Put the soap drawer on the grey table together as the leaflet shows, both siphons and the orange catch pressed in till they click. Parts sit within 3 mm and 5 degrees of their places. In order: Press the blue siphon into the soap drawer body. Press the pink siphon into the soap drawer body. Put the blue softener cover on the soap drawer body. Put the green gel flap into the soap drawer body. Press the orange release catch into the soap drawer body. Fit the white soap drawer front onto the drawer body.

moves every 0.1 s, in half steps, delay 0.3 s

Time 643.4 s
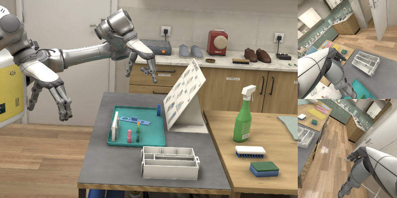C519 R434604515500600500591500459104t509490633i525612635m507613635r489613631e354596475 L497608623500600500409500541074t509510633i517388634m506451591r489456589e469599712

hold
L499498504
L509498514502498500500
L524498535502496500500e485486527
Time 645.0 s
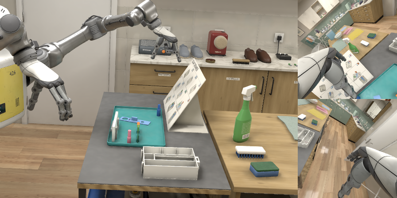C519 R434604515500600500591500459104t509490633i525612635m507613635r489613631e354596475 L525603697500600501401500511074t509510633i516388634m506453581r489457571e435584748

L491494555501492496500
hold
hold
L497498497
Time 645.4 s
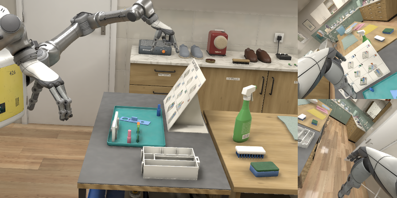C519 R434604516500600500591500459104t509490633i525612635m507613635r489613631e354596475 L524601725505600500400505499074t509510633i516388634m506453581r489457571e419581757

hold
R500498502 L496498501500502500500t501496501i500502501
R513500507500496500500e509490504 L496500499500506500500t501492501i500506501
R533506516500494500500e523488508 L499506498500514500500t502490501i500509501
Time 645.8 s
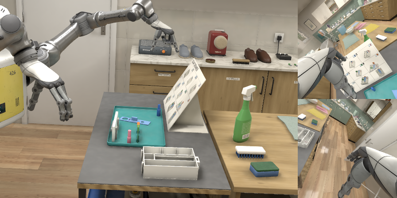C519 R434605515500600500591500459104t509490633i525612635m507613635r489613631e354596475 L524601726505600500400505498074t509510633i516388634m506453581r489457571e418581757

R559516529500490498500e549502512 L498518500500524498500t502490500i500510500
R579530538500484498500e570518517 L498530501500534498500t502491500i500509500
R587544542500482498500 L498542501500538500500t502491500i500510500
R587554542499484498500 L498548500498540500500t502490500i500510500
